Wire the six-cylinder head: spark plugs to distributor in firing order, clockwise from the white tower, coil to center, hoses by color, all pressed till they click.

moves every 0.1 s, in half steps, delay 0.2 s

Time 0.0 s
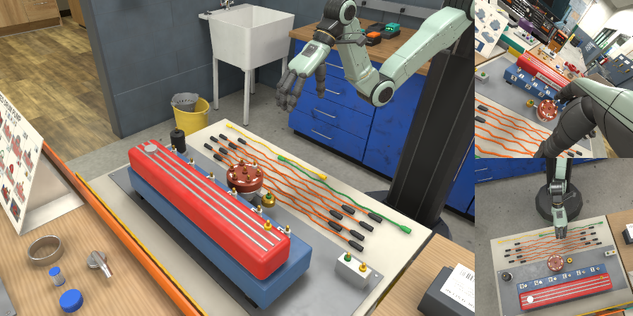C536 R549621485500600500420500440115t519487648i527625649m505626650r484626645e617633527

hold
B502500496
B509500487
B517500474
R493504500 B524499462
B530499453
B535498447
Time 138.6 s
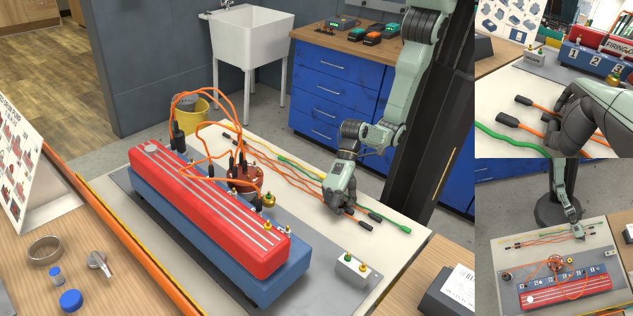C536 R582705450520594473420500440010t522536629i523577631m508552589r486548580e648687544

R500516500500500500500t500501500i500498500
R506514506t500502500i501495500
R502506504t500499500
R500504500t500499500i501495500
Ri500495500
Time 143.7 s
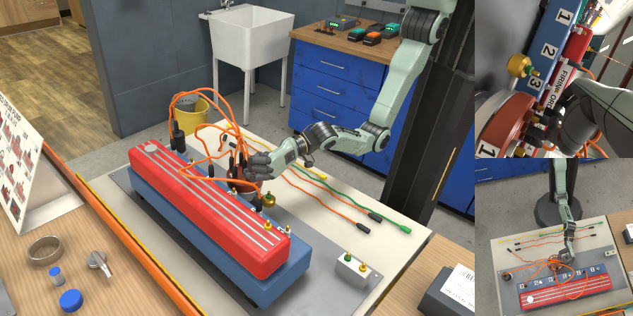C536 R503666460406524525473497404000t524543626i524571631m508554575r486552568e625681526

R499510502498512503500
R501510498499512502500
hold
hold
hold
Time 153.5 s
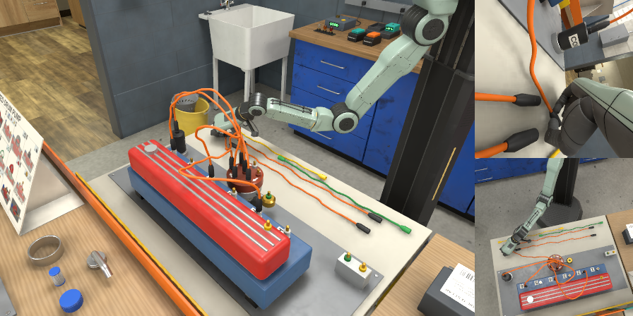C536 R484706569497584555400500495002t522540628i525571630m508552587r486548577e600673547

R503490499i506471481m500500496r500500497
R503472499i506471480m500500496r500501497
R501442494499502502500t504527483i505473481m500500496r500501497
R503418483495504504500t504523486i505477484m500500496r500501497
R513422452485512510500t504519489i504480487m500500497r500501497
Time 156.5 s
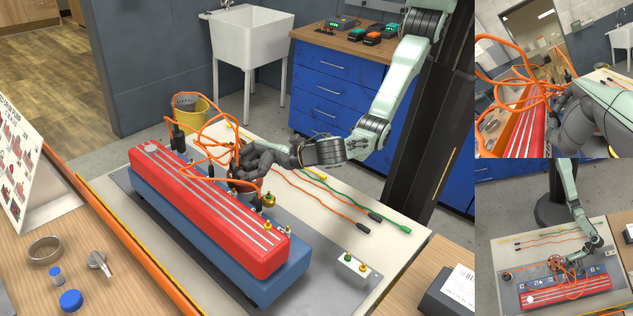C536 R495654437420552470464500593003t523541629i524570631m508554575r486552567e605653490

Rt502524486i505476485m500501497r500501498
Rt502521489i504479488
Rt502517491i503482490m500501499
Rm500500501
Rt503518491i502481489m500499502r500500501
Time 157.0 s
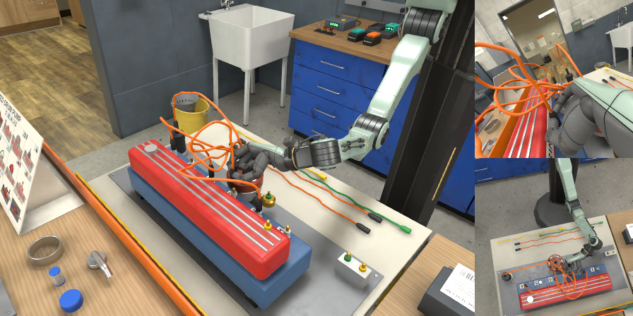C536 R494655437420552470464500593003t521541629i525570632m508555572r486552565e605653490

Rt504519491i499480488m500499502
Rt505522489i500478485m500499502
Rt505519490i502479486m500500501
Rt505516492i502482489
hold
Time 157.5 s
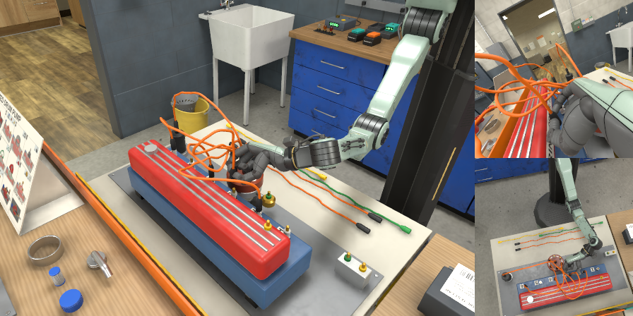C536 R494655437420552470464500593002t519541629i525570633m508554575r486552566e605653490

R500500500t505518491i502481488
R500502500497500498500t505521489i502478485r500499501
R502510501491500492500t505524487i502476483
R502520501488500489500t505521490i502479486
R502530501490498490500t505516492i502482489m500500499r500501499
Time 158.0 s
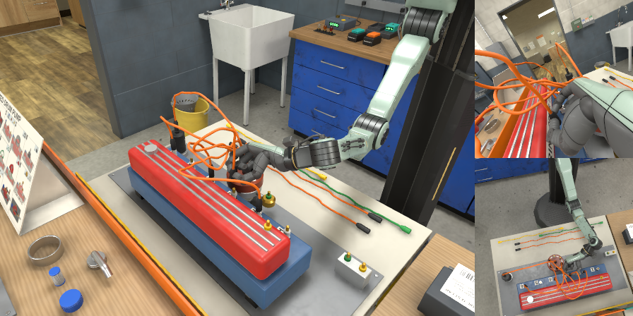C536 R494655437421552469464502593002t519541628i526570633m508554575r486552567e605653491

R502530501492502493500r500501500
R502522501495508497500i502482489m500500501
R500514500498502499500
R498512499500488500500
R497512501502488501500
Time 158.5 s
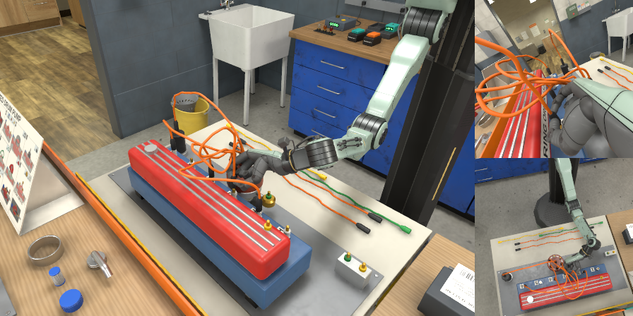C536 R494662437423554466467512594002t519541629i525570633m508554576r486553567e605654491

R498518499502504504500t505521490i504480487r500499500
R500516496502514504500t505524487i505477484
R500512496t506527485i506474482
Rt506529483i506472479
R498504499500500500500t507531481i506470476
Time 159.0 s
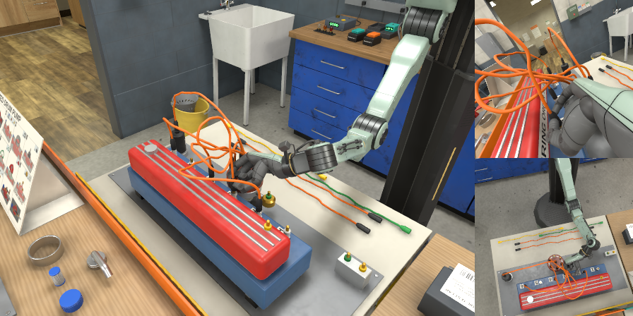C536 R494664437422553467467510594002t520541629i525570633m508554576r486552567e605654491

Rt507533479i507468474
Rt508533479
hold
R497510501500496504500
R496518500497490512500
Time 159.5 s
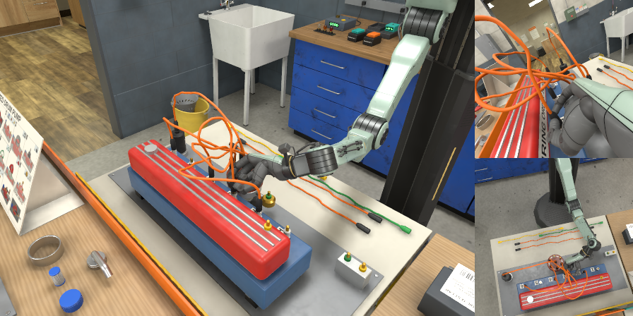C536 R494664437421553468468510594002t519541629i525570633m508554576r486552567e605654491

R496524500499496513500
R495528497501514510500
R493528496501522505500
R492528498502500501500
R493528500503474499500
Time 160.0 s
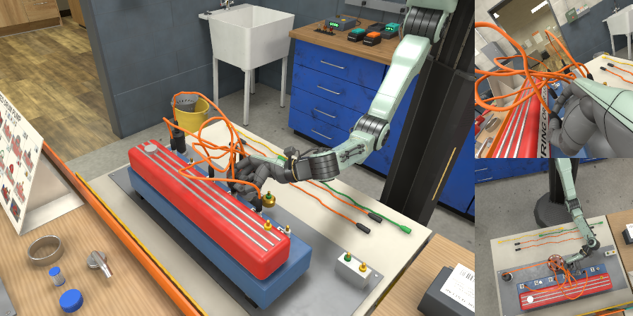C536 R494665437416544470470508595001t520541628i525570633m508554576r486552567e606653490

R492528502503462499500
R493528500501482498500
R493526496501516498500
R496520495503534499500
R496520495503534499500
